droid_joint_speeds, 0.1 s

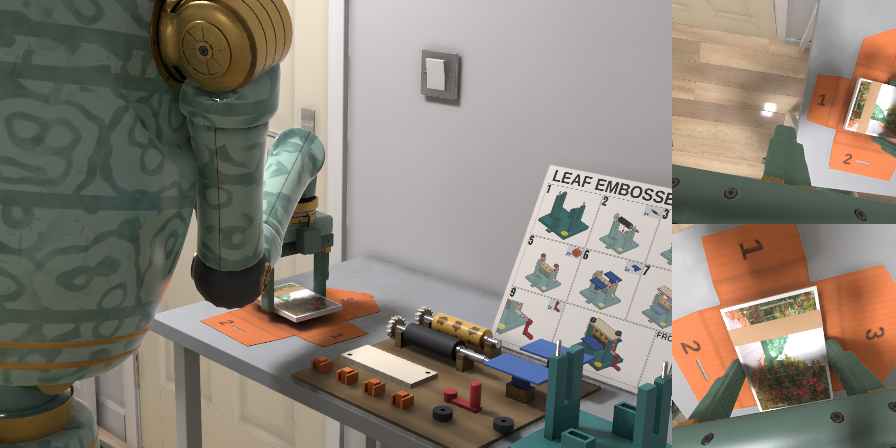R joints 24 -10 -12 98 114 146 68, 456 -120 29, 0 1 -100, 90 -43 0, 85. L joints 74 24 -81 105 89 -107 87, 482 52 122, 20 -6 -98, -42 -91 -3, 0. Torso joints 252. Camera -857 -823 558, 87 42 -27, 44 -90 1

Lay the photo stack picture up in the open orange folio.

[-0.06, 0.05, -0.05, -0.03, 0.21, -0.21, 0.22, 0.28, 0.01, 0.00, 0.00, 0.01, 0.01, -0.01, 0.00, 1.00, -0.004]
